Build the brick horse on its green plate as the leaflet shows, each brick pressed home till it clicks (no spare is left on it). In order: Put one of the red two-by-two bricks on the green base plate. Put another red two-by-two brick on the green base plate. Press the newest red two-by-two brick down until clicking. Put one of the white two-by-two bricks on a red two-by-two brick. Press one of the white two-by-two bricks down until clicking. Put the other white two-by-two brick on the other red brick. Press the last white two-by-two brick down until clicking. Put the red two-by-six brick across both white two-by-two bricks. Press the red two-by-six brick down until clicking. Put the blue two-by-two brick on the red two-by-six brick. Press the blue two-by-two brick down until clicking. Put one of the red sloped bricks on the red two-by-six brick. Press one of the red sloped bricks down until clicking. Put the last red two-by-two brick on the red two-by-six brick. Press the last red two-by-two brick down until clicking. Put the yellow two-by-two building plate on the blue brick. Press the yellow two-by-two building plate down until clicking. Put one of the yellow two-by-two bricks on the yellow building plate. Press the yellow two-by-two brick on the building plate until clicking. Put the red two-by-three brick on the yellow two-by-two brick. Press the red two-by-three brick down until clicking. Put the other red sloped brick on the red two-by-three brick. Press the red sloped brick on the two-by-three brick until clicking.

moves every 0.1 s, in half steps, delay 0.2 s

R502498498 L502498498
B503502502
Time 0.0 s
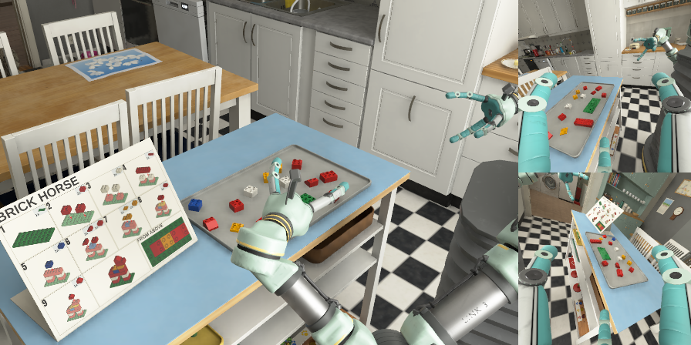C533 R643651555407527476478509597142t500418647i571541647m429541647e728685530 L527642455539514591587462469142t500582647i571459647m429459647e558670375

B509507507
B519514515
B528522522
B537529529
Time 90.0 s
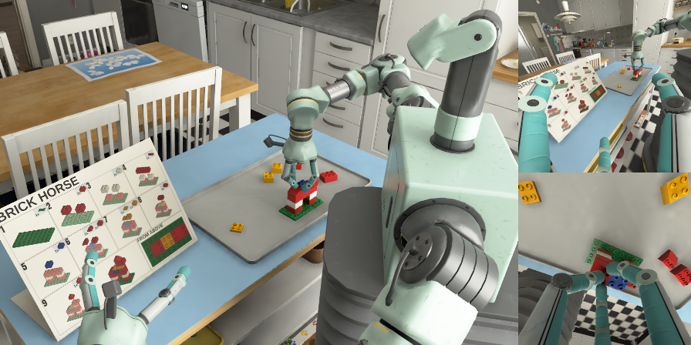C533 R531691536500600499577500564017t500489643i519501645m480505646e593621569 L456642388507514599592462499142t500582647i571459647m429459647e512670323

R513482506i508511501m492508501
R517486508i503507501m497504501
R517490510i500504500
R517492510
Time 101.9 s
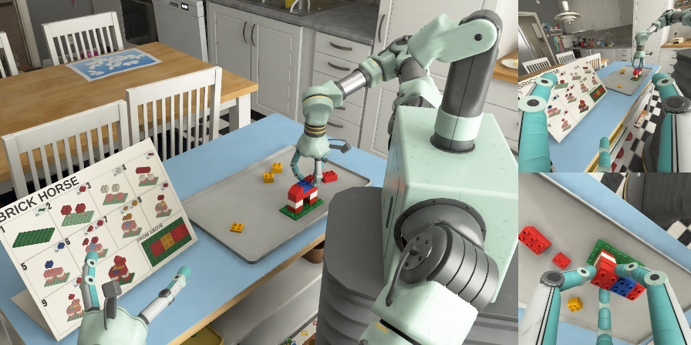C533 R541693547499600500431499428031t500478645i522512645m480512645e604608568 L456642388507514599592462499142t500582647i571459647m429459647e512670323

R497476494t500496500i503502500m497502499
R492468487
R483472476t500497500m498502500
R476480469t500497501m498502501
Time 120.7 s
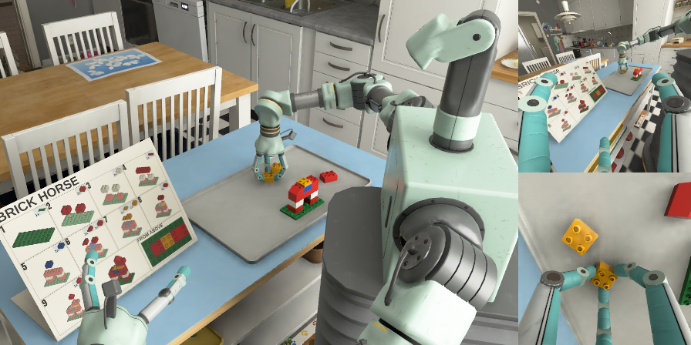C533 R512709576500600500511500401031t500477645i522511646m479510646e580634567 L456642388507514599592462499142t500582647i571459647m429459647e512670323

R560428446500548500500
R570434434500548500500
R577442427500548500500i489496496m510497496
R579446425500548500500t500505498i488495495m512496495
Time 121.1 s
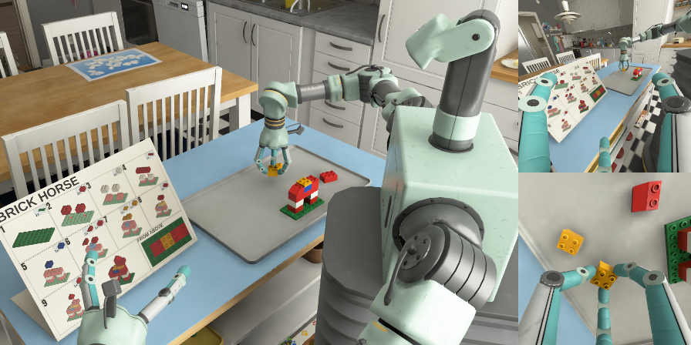C533 R516700572500600500488500401031t500477645i522511646m479511646e586628569 L456642388507514599592462499142t500582647i571459647m429459647e512670323

R581448423498548500500t500504499i489496496m510497496
R581448425498550500500
R579454427498550498500t500503499i490497496
R576462430498550498500t500504498i489497496e549448488
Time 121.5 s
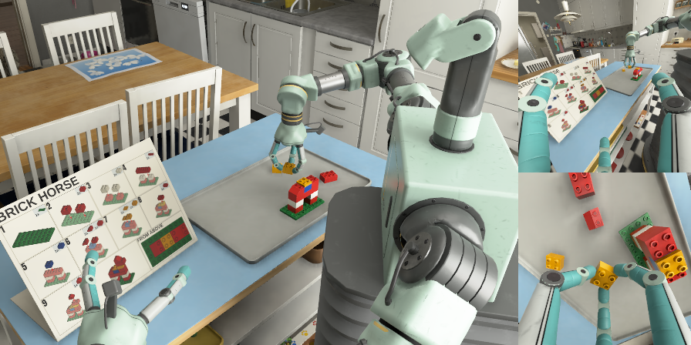C533 R528691561499600501463501407031t500477645i522511646m479511646e597616569 L457642388507514599592462499142t500582647i571459647m429459647e512670323

R561480444498548498500t500503498i490497496
R545494458498544500500
R527506476500534500500t500503499m510498497
R513508488
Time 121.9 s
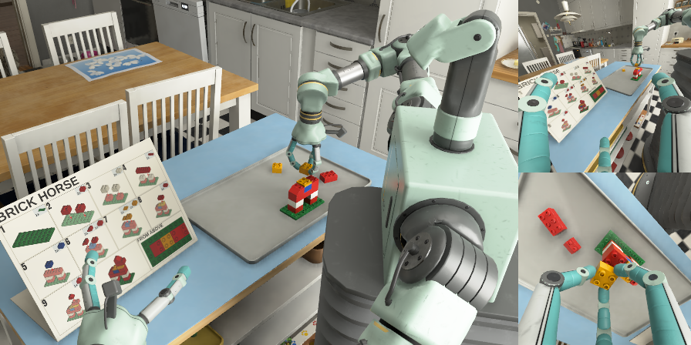C533 R539685550500600500440500420031t500477645i522511646m479511646e605606567 L457642388507514599592462499142t500582647i571459647m429459647e512670323

R505506495500510500500
hold
hold
hold
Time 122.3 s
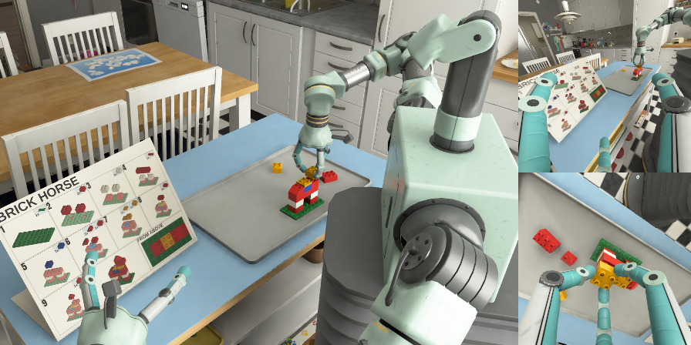C533 R542686548500600500429500429031t500477645i522511646m479511646e607605567 L456642388507514599592462499142t500582647i571459647m429459647e512670323

hold
R500496498
R498498496498502502500
hold
R499500496
R502502498
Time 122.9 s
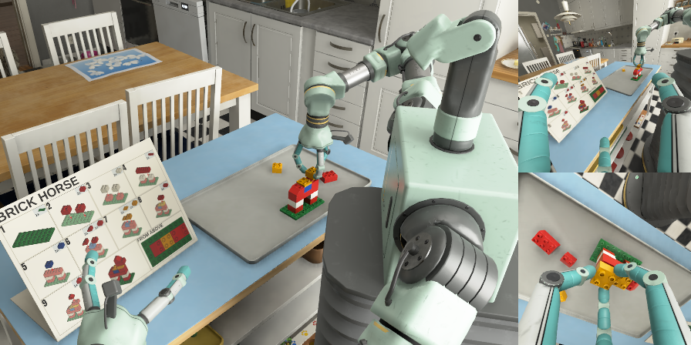C533 R542686548500600500429500430031t500477645i522511646m479511646e607605567 L456642388507514599592462499142t500582647i571459647m429459647e512670323

R502504498m510498496
R502506498
hold
R499502496
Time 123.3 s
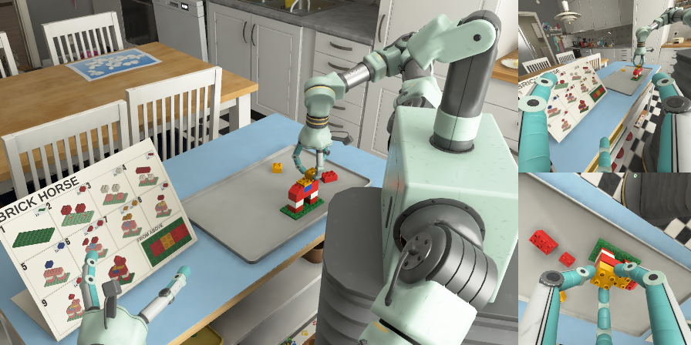C533 R542687547499600499428499431031t500477645i522511646m479511646e607605567 L456642388507514599592462499142t500582647i571459647m429459647e512670323

Ri489497496m511498496
R499504494t500505498i487497495m512497495
R499508496t500506498i486496495m513496495
R500510498m514496495
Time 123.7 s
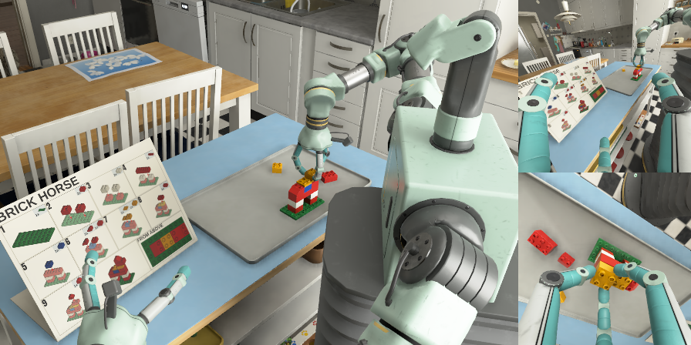C533 R542688547499600499428499431031t500477645i522511646m479511646e606606567 L457642388507514599592462499142t500582647i571459647m429459647e512670323

R502510498t500506498i486496495
hold
hold
hold
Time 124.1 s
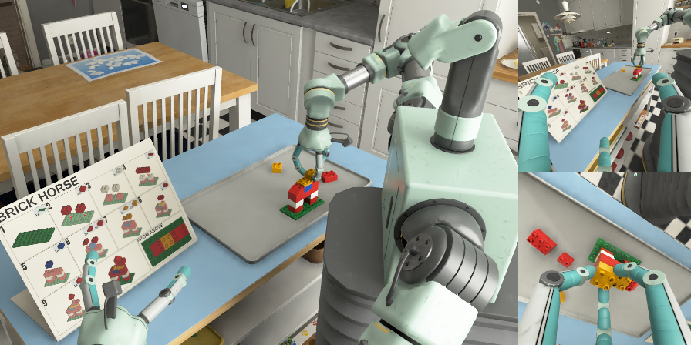C533 R542688547499600499428499431030t500477645i522511645m479510645e606606567 L457642388507514599592462499142t500582647i571459647m429459647e512670323

R502500500
R502494500500502500500
R502492500
R502492500
Ri485496494
R504496499t500502499i489498496m510498496
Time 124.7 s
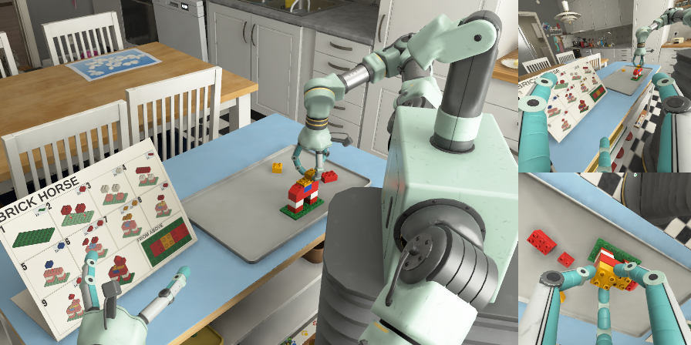C533 R542688547499600499428499431031t500478645i522511646m479511646e606606567 L456642388507514599592462499142t500582647i571459647m429459647e512670323

R502500500
R502504500
R502504498
R500504498
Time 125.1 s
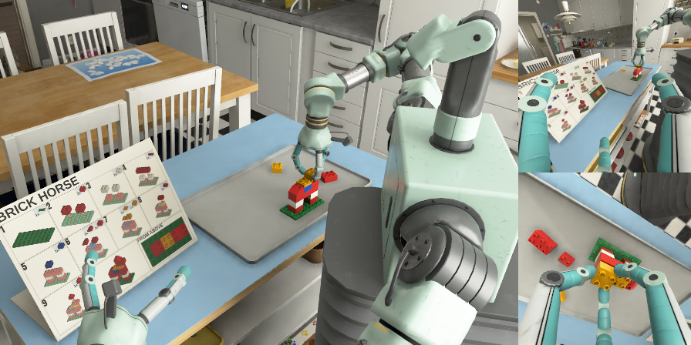C533 R542687547499600499427499431031t500477645i521512646m479511646e607606567 L456642388507514599592462499142t500582647i571459647m429459647e512670323

R499502496t500503499i489497496m511498496
R498502496t500504499i488497496m513497496
Rt500506498i486496495m514497495
Rm515496495
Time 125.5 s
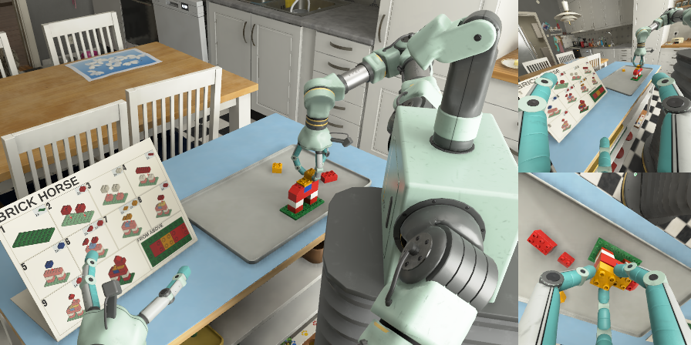C533 R542688547499600500427499431031t500477645i521511646m479511645e606606567 L457642388507514599592462499142t500582647i571459647m429459647e512670323

Ri485496494
R501500496
R503500496
R504500498
R504500499
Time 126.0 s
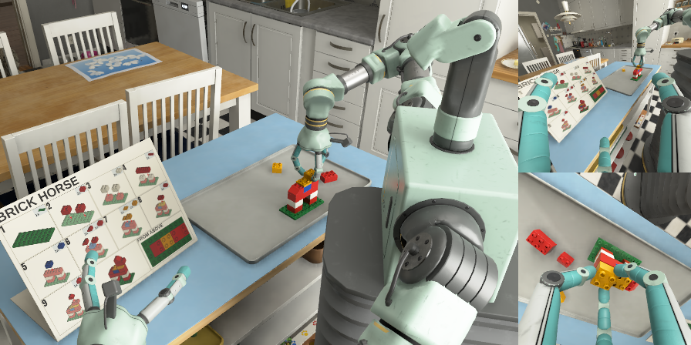C533 R541688547499600500427499431030t500478645i521511646m479511646e606606567 L456642388507514599592462499142t500582647i571459647m429459647e512670323

R504502501
R502504500m515496494
R502508498
R502510498
R502512500
hold
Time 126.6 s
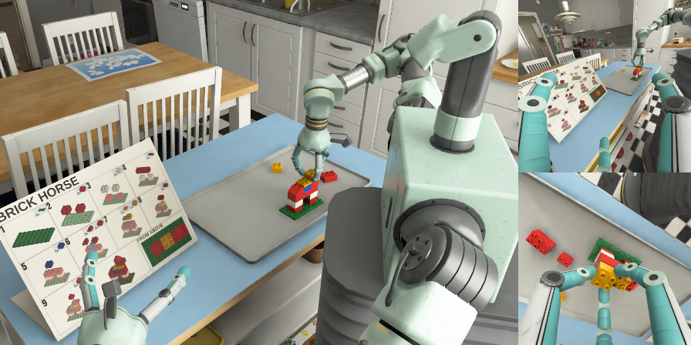C533 R541688547499600500427499431030t500478645i521512646m479511646e606606567 L456642388507514599592462499142t500582647i571459647m429459647e512670323

hold
hold
R502502500502500498500t500502500i492498498m507498498
R502498500t500501500i499500500m501500500
R502492500t500498500i501501500m499501500
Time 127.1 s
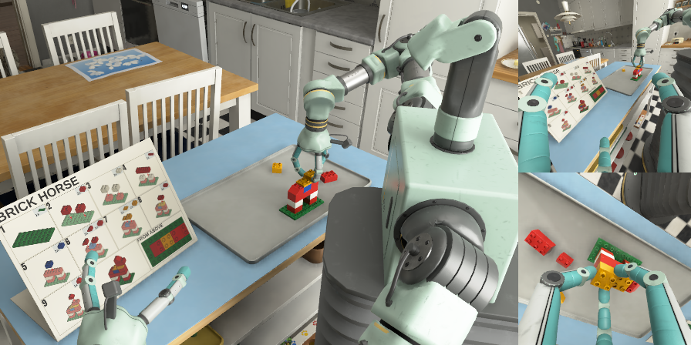C533 R541689547499600500427499431030t500478645i521512646m479511646e606607567 L457642388507514599592462499142t500582647i571459647m429459647e512670323

R502484498t500497500i502501500m498501500
R497474492t500496500i503502500m497502500
R490464487
R481468478t500497500m497502500
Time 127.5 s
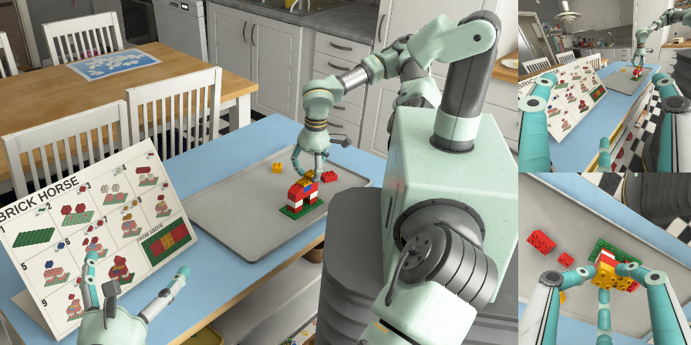C533 R541688547500600500427500431035t500476645i524513646m477512646e605607567 L456642388507514599592462499142t500582647i571459647m429459647e512670323

R474476473t500497501i502501500
R474490473t500496501i502501500m498502500
R479500477i501501500
R488508485t500498501
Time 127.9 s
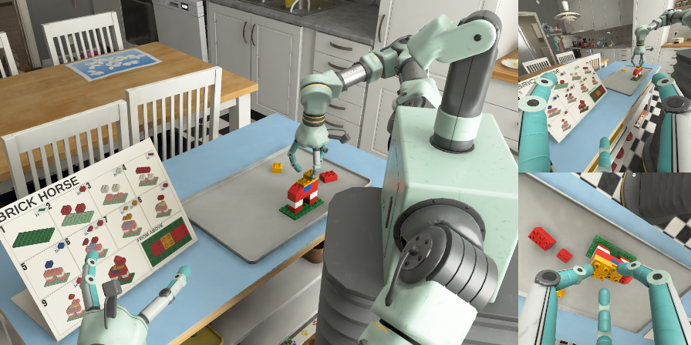C533 R539684544500600500427500431042t500472645i526514646m474514646e604608568 L457642388507514599592462499142t500582647i571459647m429459647e512670323

R495514491
R499526496t500499500
R502534498t500499500
R502530498
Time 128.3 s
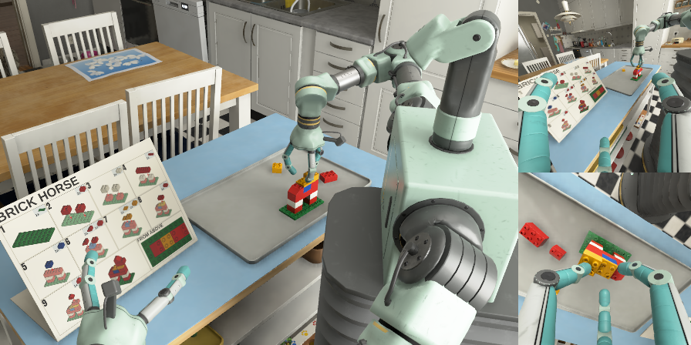C533 R536685542500600500427500431045t500469646i527515646m473516646e600612569 L456642388507514599592462499142t500582647i571459647m429459647e512670323

R502524498t500498502
R500498498
R500474498t500497503
R502470498
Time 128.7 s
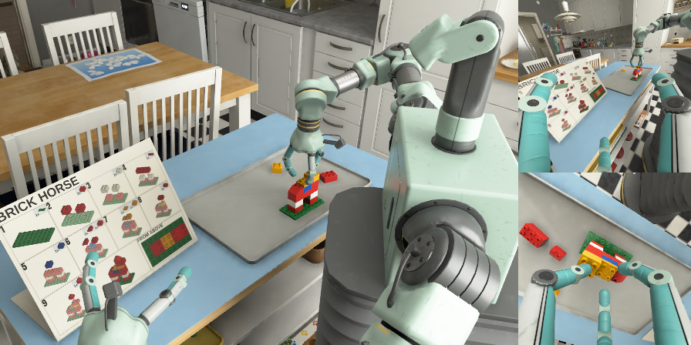C533 R536686542500600502427502431045t500470644i527515646m473516646e599614569 L457642388507514599592462499142t500582647i571459647m429459647e512670323

R504472499496500502500
hold
Rt500501499
hold
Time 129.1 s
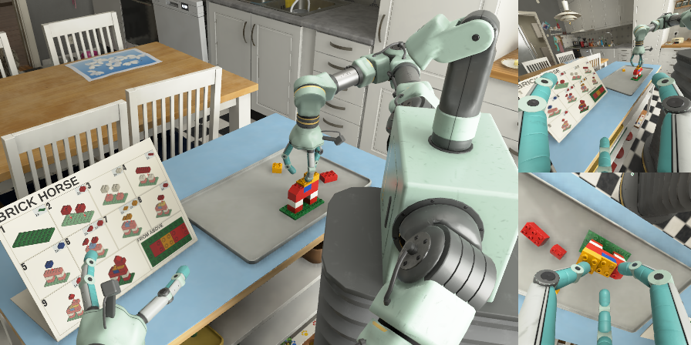C533 R536683542500600501427501431047t500467647i527515646m473516646e600612569 L456642389507514599592461499142t500582647i571459647m429459647e512670323

hold
hold
hold
R504482501t500493500i507504500m493504500
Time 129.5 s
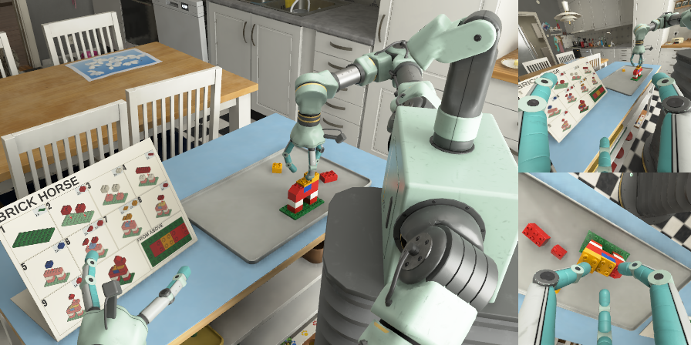C533 R536682541500600500427500431046t500468646i527515646m473516646e600612568 L456642388507514599592462499142t500582647i571459647m429459647e512670323

R511470511
R527474537500506500500
R547490565500512500500t500498500
R564514587500518500500
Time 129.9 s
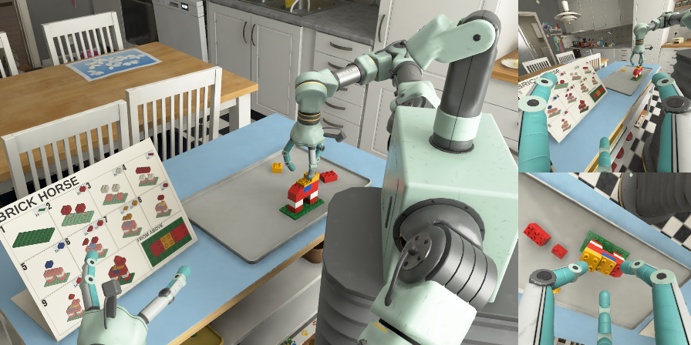C533 R536681542500600500427500431057t500463646i531518646m468518646e601611568 L456642388507514599592462499142t500582647i571459647m429459647e512670323

R573530599500520500500e565442475
R576540605500520500500e557454476
R576544607500520502500e550470479
R576550605502520502500e536478483
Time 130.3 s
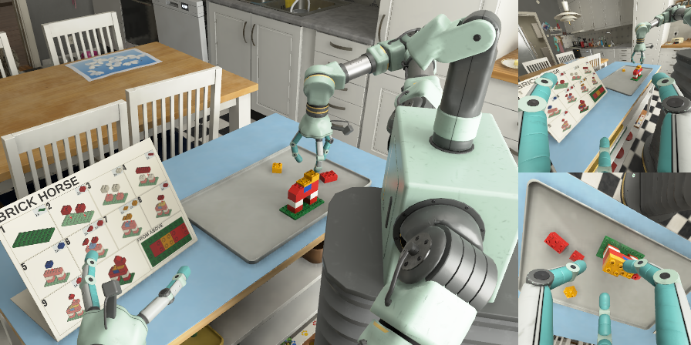C533 R544681553500600500422500437062t500461646i534519646m466519646e610601565 L457642388507514599592462499142t500582647i571459647m429459647e512670323

R573554599502520500500
R564566587502520500500
R551572568502520500500
R534568544502520500500
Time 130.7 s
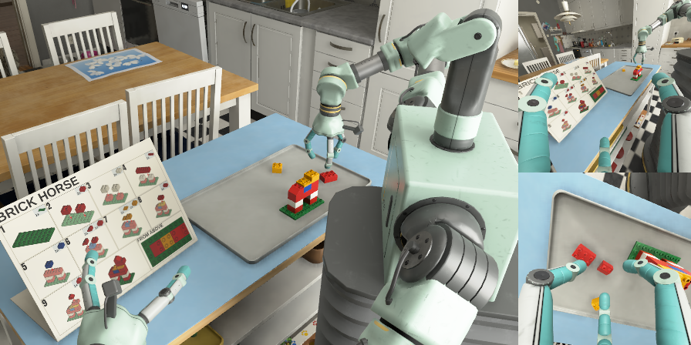C533 R555689570500600499416499446062t500461646i534519646m466520646e617597562 L456642388507514599592462499142t500582647i571459647m429459647e512670323

R521558523502520500500
R511538511
R504524503500510500500
hold
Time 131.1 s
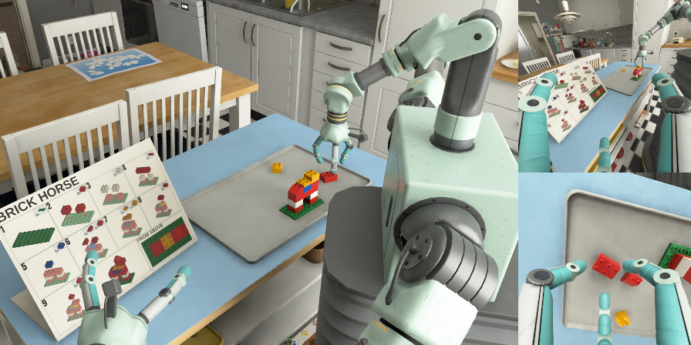C533 R561700579500600500411500455062t500461646i534519646m466520646e616599563 L456642388507514599592462499142t500582647i571459647m429459647e512670323

R502502498
hold
hold
R500516498t500508500i493496500m507496500
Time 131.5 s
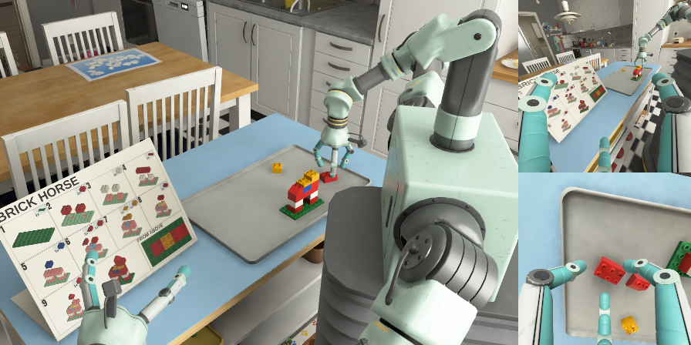C533 R562703580500600500409500459062t500461646i534519646m466520646e615601564 L456642388507514599592462499142t500582647i571459647m429459647e512670323

R500534498t500512500i490495500m510494500
R499540496t500512500i490495500m510494500
R500532498t500512500i490495500m510494500
R500518498t500507500i490494500m510495500
Rt500505500i499499500m501500500
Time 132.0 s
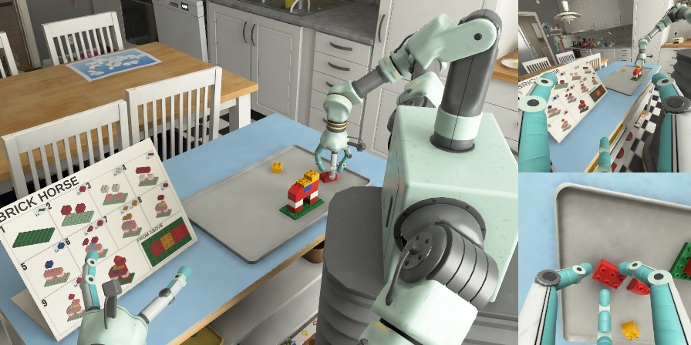C533 R562707580500600500409500459042t500472647i526515646m474515646e614603565 L456642388507514599592462499142t500582647i571459647m429459647e512670323

Rt500502499i497499499m503499499
Rt500506497i491497496m508496496
R502500498500502500500t500509496i486493494m514493494
Rt500510496i485493494m515493494
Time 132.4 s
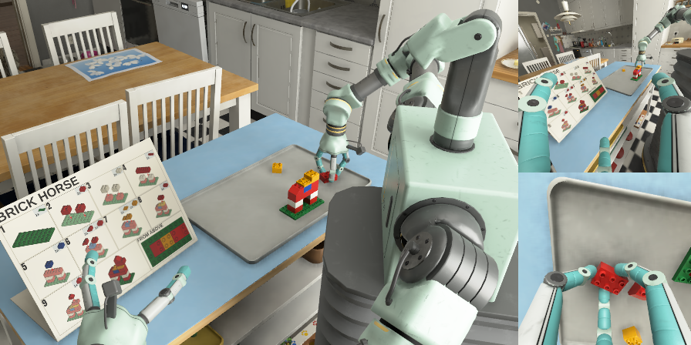C533 R561710580500600500409500459032t500478647i522512647m478512647e613604565 L457642388507514599592462499142t500582647i571459647m429459647e512670323

R502494498i486493494m514493494
R502488498500498500500i486494494
R502476498500486500500
R499462496500470500500
